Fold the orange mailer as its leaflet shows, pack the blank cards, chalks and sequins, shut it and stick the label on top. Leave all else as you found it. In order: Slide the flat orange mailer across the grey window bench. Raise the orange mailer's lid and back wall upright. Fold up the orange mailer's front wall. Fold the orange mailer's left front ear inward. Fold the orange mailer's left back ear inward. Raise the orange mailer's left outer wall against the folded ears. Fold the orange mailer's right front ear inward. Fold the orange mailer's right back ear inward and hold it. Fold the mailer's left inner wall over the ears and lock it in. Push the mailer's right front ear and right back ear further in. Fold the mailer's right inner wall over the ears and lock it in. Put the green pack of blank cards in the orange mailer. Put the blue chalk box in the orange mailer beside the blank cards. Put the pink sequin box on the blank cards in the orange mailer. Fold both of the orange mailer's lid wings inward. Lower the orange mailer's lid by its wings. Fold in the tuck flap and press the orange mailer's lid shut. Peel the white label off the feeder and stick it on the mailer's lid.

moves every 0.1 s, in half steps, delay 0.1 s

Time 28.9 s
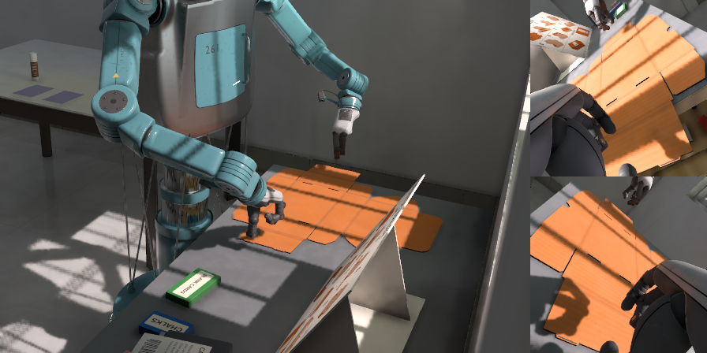C525 R510684570507599508562489578026t516519607i516575608m506543574e433620572 L559684675498599490521510597025t517481606i516425607m506456575e539628767

R497546501 L496546495500504500500
R500532500500498500500 L498530499
R500518500e511500502 L500514500
R500512500
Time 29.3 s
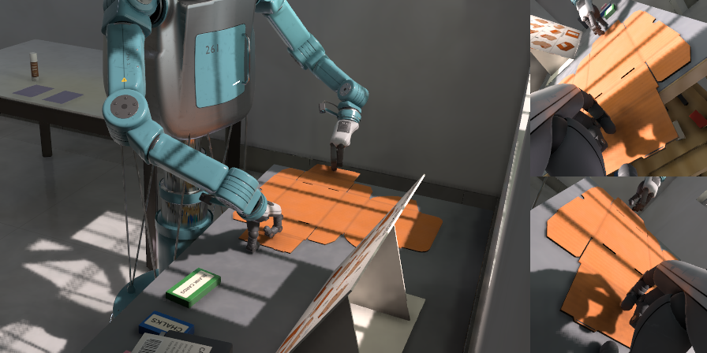C525 R510691570507599509560489579026t516519607i516575608m506543574e436622574 L559691674498599490523510597025t517481606i516425607m506456575e538631764

L500500500
hold
hold
R502504508 L497502493
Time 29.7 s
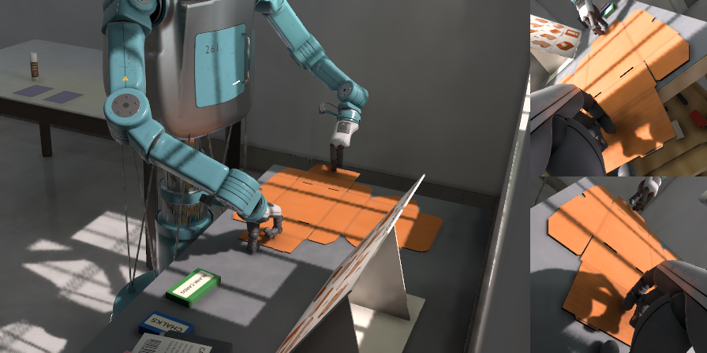C525 R510692570506599508560490579025t516519606i516575608m506543574e436622574 L559691674498599490523510597025t517481606i516425607m506456575e538631764

R505502515 L494504487
R506502518 L492502483
R504502516 L494500487
R503498511t501499500 L496496491
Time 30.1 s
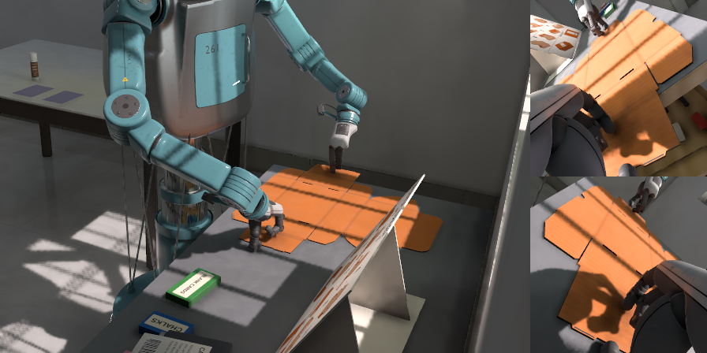C525 R511691572506599508560490579026t516519606i516575608m506543574e436622574 L557692671498599490523510597025t517481606i516425607m506456575e538632762

R503496507 L496494495
R502490504503500499500 L498490496497500501500
R501486503504500498500 L498488499496500502500
R499482502504502498500t499501500 L498484499495500501500
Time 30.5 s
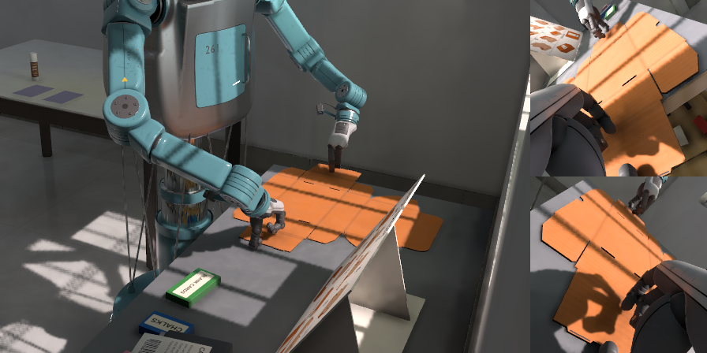C525 R511690574507599509560488579027t517518606i516575608m506543574e435622574 L557690671497599489523512597025t517481606i516425607m506456575e538632763

R501482503504500498500 L499482497495500501500
R502480504505500496500 L498480496495500501500
R502480504505500496500 L499480495495500501500
R501480505505500496500 L499480495495500501500
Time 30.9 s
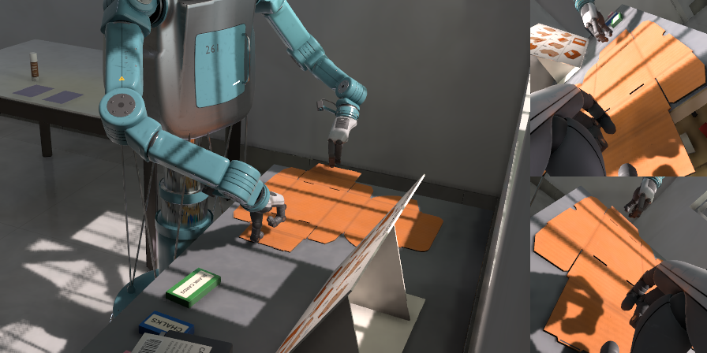C525 R512686574509599512560484579026t516519606i516575608m506543574e433621573 L556686670496599485522516596025t517481606i516425607m506456575e538631764

R503480507505500496500 L497480493495500501500
R504480509505500496500 L495478492495500501500
R506478513507500497500 L495478490495500501500
R508478514507500497500 L494478487492500502500
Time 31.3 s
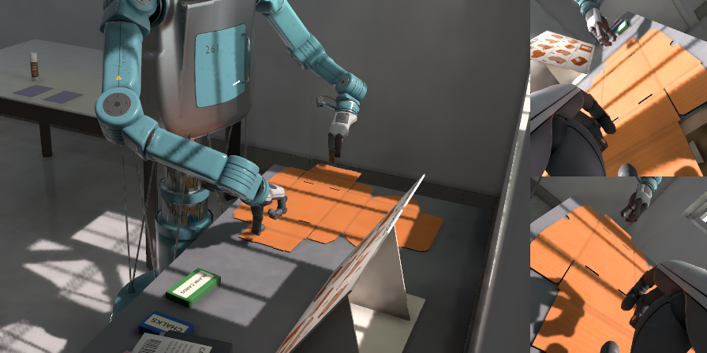C525 R512681576512598516559480578026t516519606i516575608m506543574e432621573 L556681668495598481522520595025t517481606i516425607m506456575e538631764

R508478514506500494500 L493480484492500502500
R507482516506500494500 L492482483492500502500
R505486515505500496500 L493484484
R499498502502500501500 L498496499500500500500
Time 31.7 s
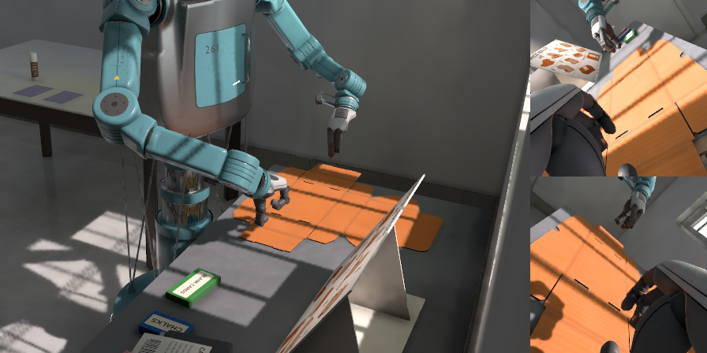C525 R514677580515597520559475577026t516519606i516575608m506543574e431621573 L554677664494597476522525594025t517481606i516425607m506456575e538631764

R493510484497500505500 L508510514505500499500
R491518476494500506500 L512518523508500498500
R490518475492500505500 L510520525508500498500
R486516473493500503500 L511516528507500500500
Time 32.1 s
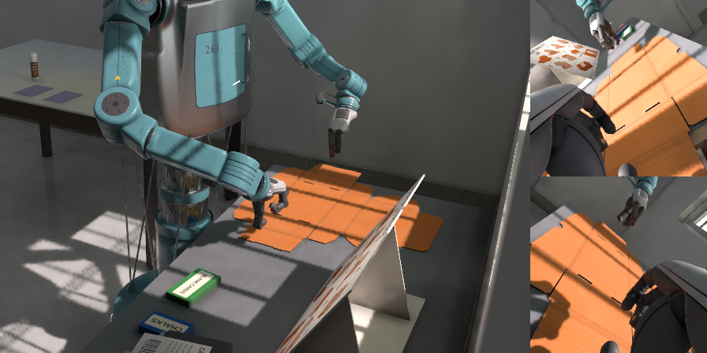C525 R512680576512598517559479578026t516519606i516575608m506543574e432621573 L556680668495598480522520595025t517481606i516425607m506456575e539630765

R487510471493500503500 L515510530505500499500
R491504480 L511506521
hold
hold
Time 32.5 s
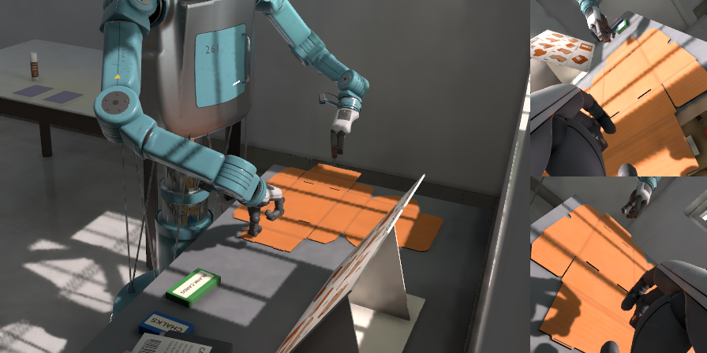C525 R510681572511598514560482578026t516519606i516575608m506543574e432620572 L558682673496598482522518596025t517481606i516425607m506456575e539628767

hold
R497524498494500506500 L508516510508502498500
R495546497488502509500 L513534517515502498500
R498552499 L511542513513502498500
R501542503496502502500 L502540504
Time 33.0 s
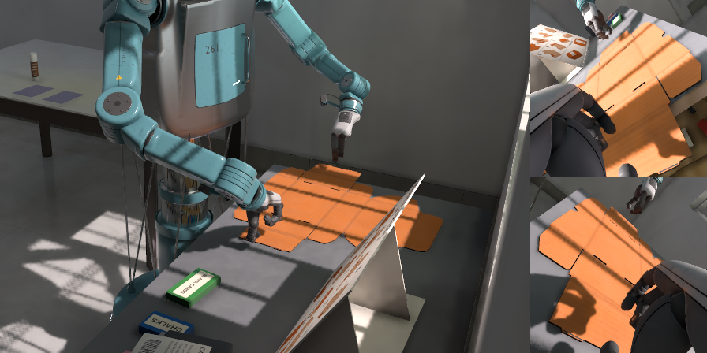C525 R509688571507599509561489579026t516519606i516575608m506543574e433622574 L560686675497599489523511597025t517481606i516425607m506456575e540629766

R501524503499500502500 L498534499
L498526499
L501514498
hold
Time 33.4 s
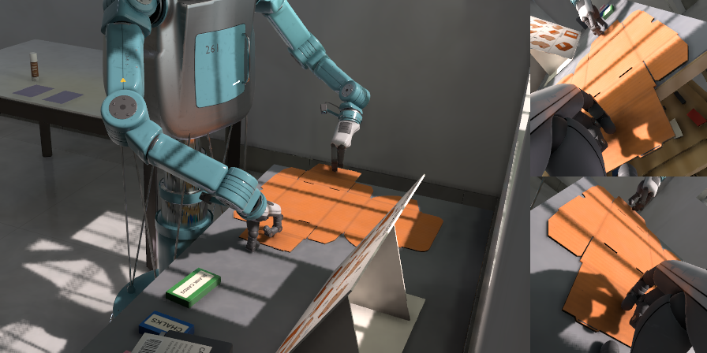C525 R510692571506599508561490578026t516519606i516575608m506543574e435623575 L560693675497599490524510597025t517481606i516425607m506456575e538631764

hold
Rt501499501
Li500499501
R502502504e499496497 L498502496
R504502509e501496498 L496502491
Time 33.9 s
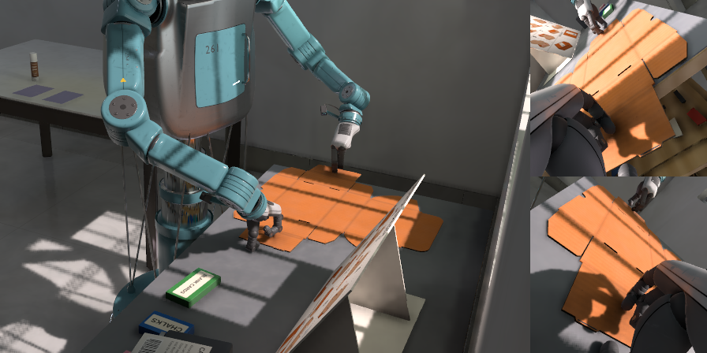C525 R510691571506600508561490579026t516518607i516575608m506543574e435622574 L559693675497599490524511597025t517481606i516425607m506456575e538631764

R505502515 L494500487
R507502516 L494500487
R505500515 L495498490
R504498509 L496496491
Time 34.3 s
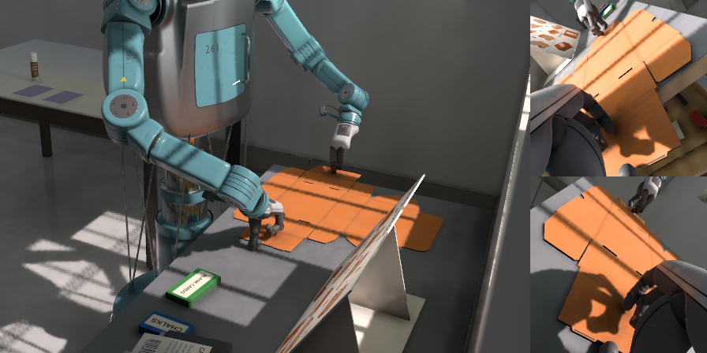C525 R511691574506600508561490579027t516518607i516575608m506543574e435622574 L558692672497599490524511597025t517481606i516425607m506456575e538632762

R503494507503500499500t500501500 L499492495498500499500
R502488504504500498500 L499486497497500501500
R501484503505500496500t500501499 L498482499496500500500
R501482503 L498480499495500501500
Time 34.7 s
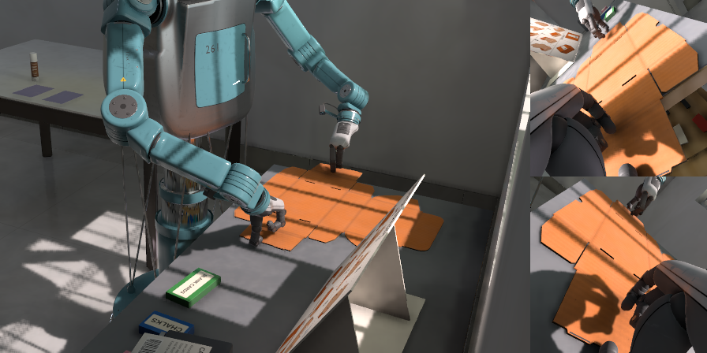C525 R511689575507599510561488578026t517518607i516575608m506543574e434622574 L558690671497599488524512596026t517481606i516424608m506456575e538631763

R501482503504500498500 L499478497495500501500
R502480504505500496500 L499478497495500501500
R502480504505500496500 L499478495495500501500
R503478507505500496500 L495478492495500501500
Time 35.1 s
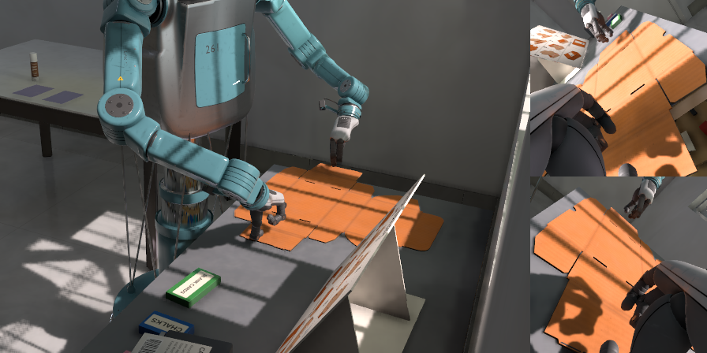C525 R512685576510599513560484578026t517519606i516575608m506543574e433622574 L558685671496599484524516596026t517481606i516424608m506456575e539630764

R505478508505500496500 L496478491495500501500
R505478510505500496500 L495478490495500501500
R506478513505500496500 L496478488493500503500
R505480515507500497500 L494480487492500502500
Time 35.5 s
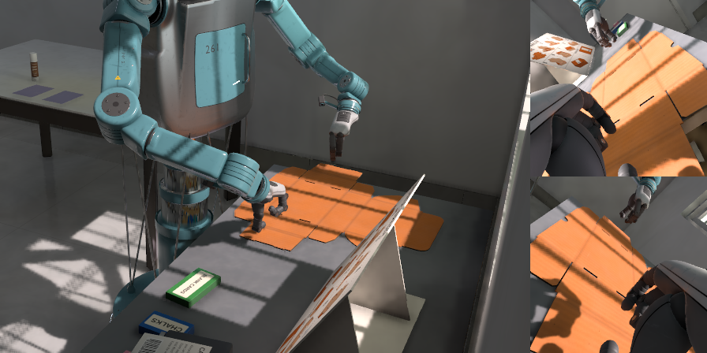C525 R513681578513598516560480577026t517519606i516575608m506543574e431621573 L556681668495598480523520595026t517481606i516424608m506456575e539630765

R507482516508500495500 L493480484492500502500
R507482516508500495500 L490482482492500502500
L496490491497500501500
R495504492497500501500 L502504508503500499500
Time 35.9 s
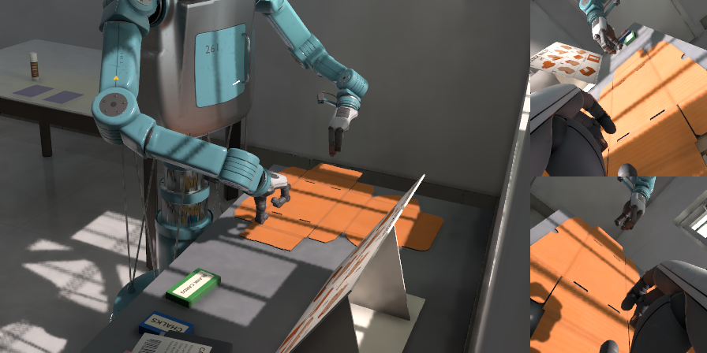C525 R514677581515597520559475576026t517519606i516575608m506543574e430621573 L555677665494597476523525594026t517481606i516424608m506456575e539630764

R492516479493500503500 L509514520505500499500
R490520475492500505500 L510520525508500498500
R488518474494500506500 L514520527508500498500
R485514470494500506500 L515514530508500498500
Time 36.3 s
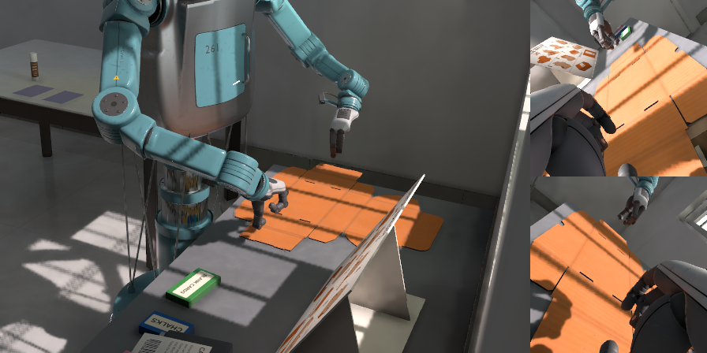C525 R512681576512598516560480577026t517519606i516575608m506543574e431621573 L557681670495598480523520595026t517481606i516424608m506456575e539629766

R488506477 L512508523
R494502487 L506504513503500499500
hold
hold
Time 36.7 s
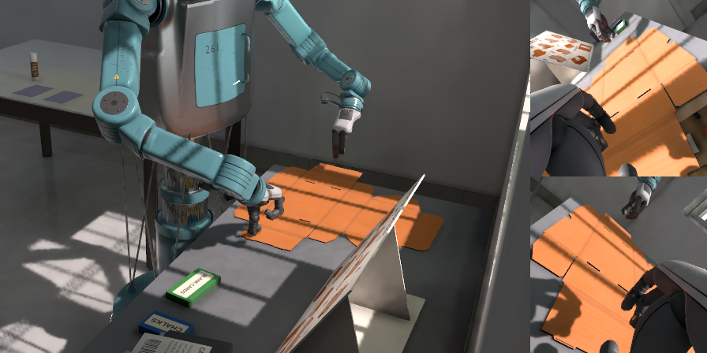C525 R510682573511598514560482578026t517519606i516575608m506543574e431620573 L559682673496598483524518596026t517481606i516424608m506456575e539628767

hold
R498524499492502505500 L489490460500502496500
R497546498488502509500 L477484423501506491500
R498552499490500508500 L471484401503508488500
